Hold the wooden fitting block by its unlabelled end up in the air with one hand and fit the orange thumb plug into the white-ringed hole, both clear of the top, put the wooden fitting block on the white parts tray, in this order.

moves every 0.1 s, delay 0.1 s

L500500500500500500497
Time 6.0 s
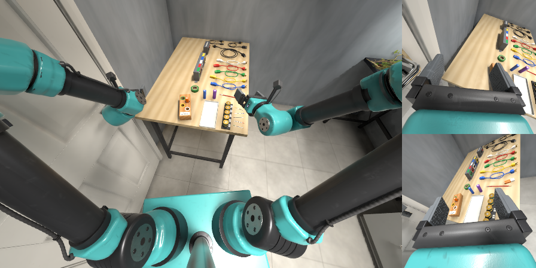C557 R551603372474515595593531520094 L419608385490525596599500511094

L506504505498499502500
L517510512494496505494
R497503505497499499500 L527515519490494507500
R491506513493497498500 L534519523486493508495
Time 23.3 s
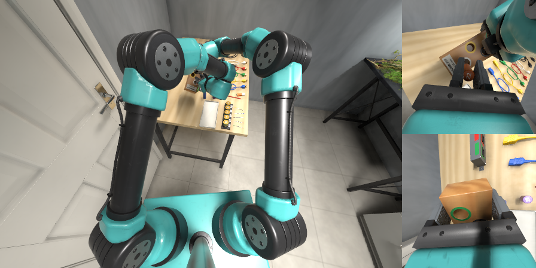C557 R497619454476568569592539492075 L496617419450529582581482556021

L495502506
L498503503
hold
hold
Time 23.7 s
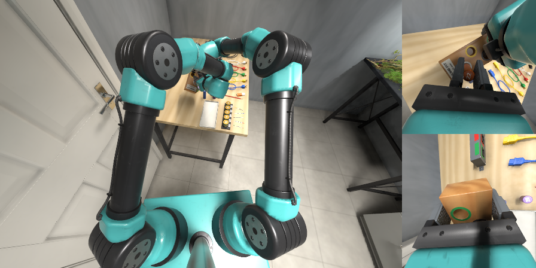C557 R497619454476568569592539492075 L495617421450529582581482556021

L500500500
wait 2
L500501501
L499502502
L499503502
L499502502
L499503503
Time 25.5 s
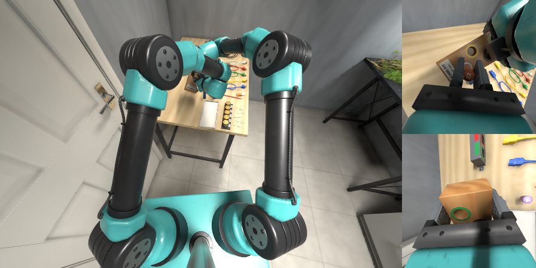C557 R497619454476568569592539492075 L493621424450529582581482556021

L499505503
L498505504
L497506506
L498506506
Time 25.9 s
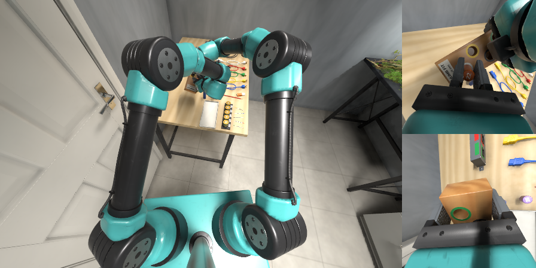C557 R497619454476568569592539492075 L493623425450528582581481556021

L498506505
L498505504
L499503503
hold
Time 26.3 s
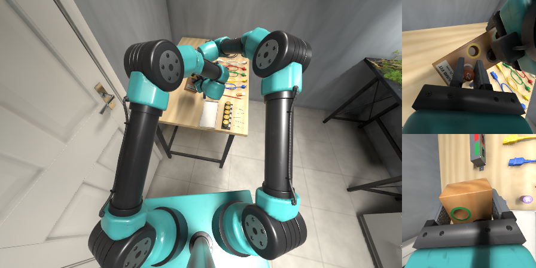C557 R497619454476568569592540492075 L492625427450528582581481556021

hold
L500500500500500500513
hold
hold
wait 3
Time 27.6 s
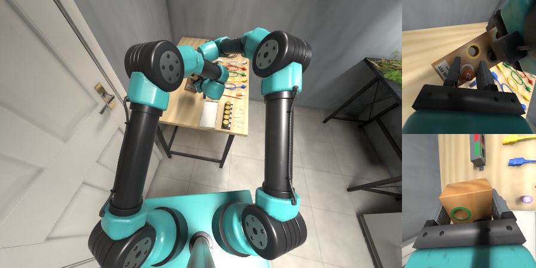C557 R497619454476568569592539492075 L492625427450528582581482556034

L512486471496503501500
R500501498499500500500 L504489474493505501508
R505507492495499498500 L496493482489508501500
R511514485490499495500 L488498490486511501506
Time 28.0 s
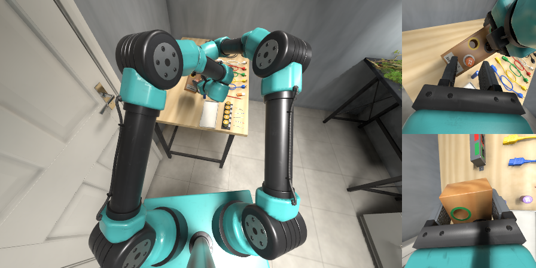C557 R497619454477568569592539492075 L496620417453532582584485553046

R516520479487500493500 L483501494486512501500
R518524474484500493500 L482501494486513500505
R519526472483500492500 L482501493487514499500
R519526472483499492500 L482500493488514499504
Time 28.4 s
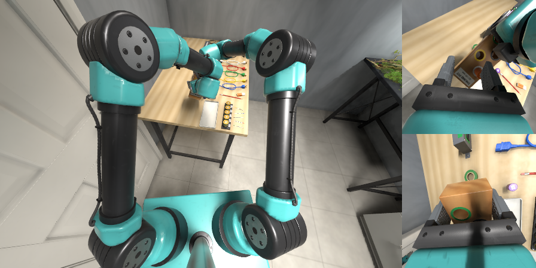C557 R503628446483581556595529487075 L490620413468549581592496539057

R519526472482499492500 L484500494491512499500
R520526473482499493500 L489500495494510499500
R519530474482499494500 L494500497497506499500
R518536475483499494500
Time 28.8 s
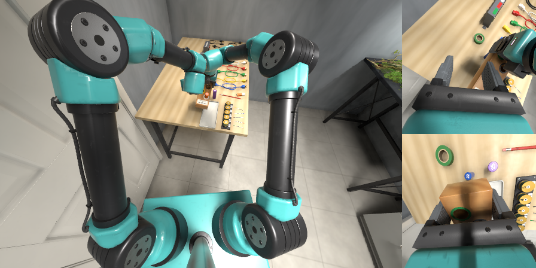C557 R511640434493594533598513484075 L483620410483560578598499522061

R514540479486499495500
R510541484490500496500
R507537489493500497500
R505528493495500498500
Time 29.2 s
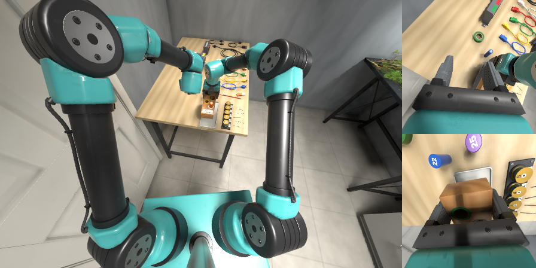C557 R517659424500599514599502483075 L483620410485561578598498520061

R503515496496500499500
R501504499
hold
R500499499
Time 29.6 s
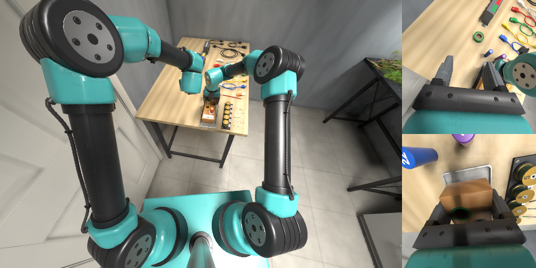C557 R519665423502599511599500483075 L483620410485561578598498520061

R500500499
R500506501
R500512502
R500514501
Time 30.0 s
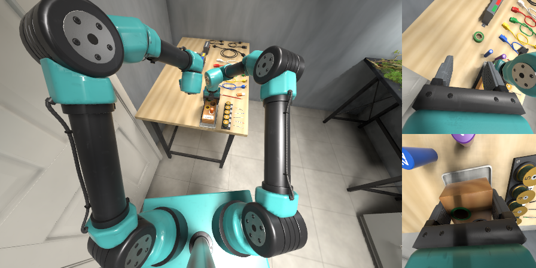C557 R519666423502599510599500483075 L483620410485561578598498520061

R500511500
R500508500
R500506500
R500504500
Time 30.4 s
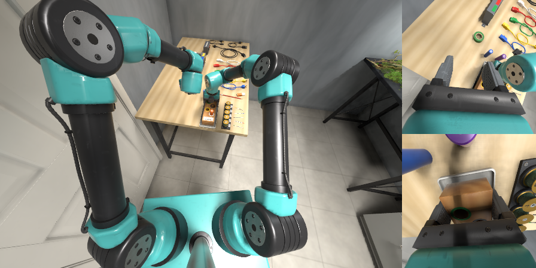C557 R519671423501600508599500483074 L483620410485561578598498520061

hold
hold
R500502500502500500510
R500502500502500500509
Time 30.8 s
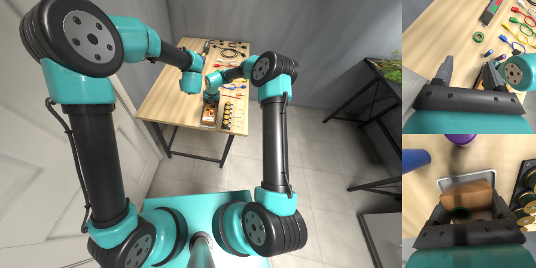C557 R519672423501600509599500483075 L483620410485561578598498520061

hold
hold
R500493500
R500481500
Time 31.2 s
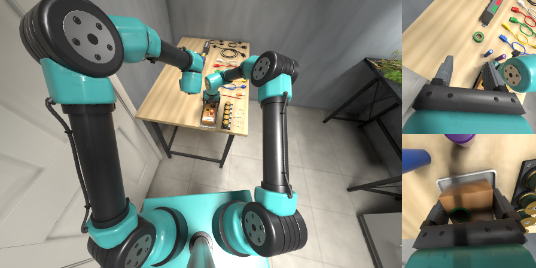C557 R519673423501599510599500483084 L483620410485561578598498520061

R500469500502500500503
R499461500505500501500
R499459501509500502505
R500461502513499503500
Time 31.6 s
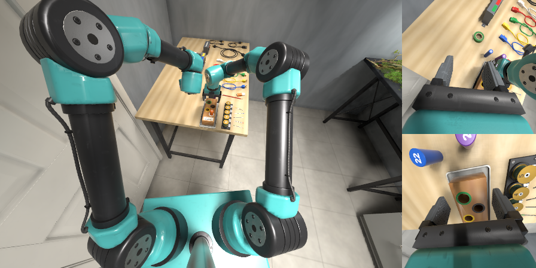C557 R518656424500598518599503483092 L483620410485561578598498520061

R499466501513499504500
R499471500511499504500
R499482500507500502500
R500492500503500501500
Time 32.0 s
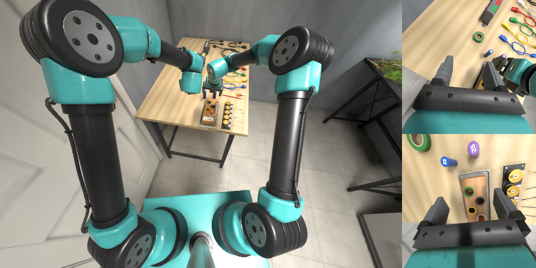C557 R518644424495594533598510486092 L483620410485561578598498520061

hold
hold
hold
hold
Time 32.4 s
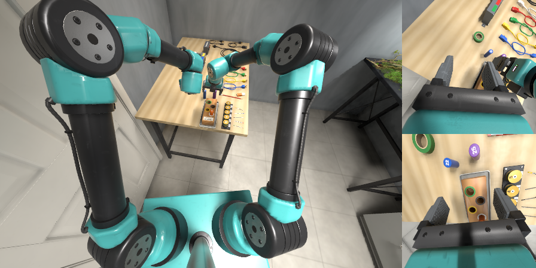C557 R518644424495594534598511486092 L483620410485561578598498520061

hold
hold
hold
hold
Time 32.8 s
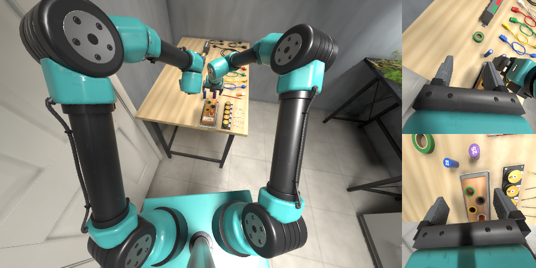C557 R518644424495594534598510486092 L483620410485561578598498520061

hold
hold
hold
hold
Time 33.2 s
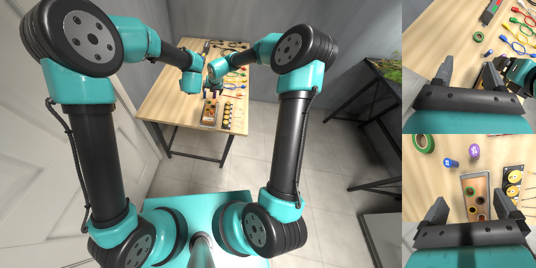C557 R518644424495594534598510486092 L483620410485561578598498520061

done
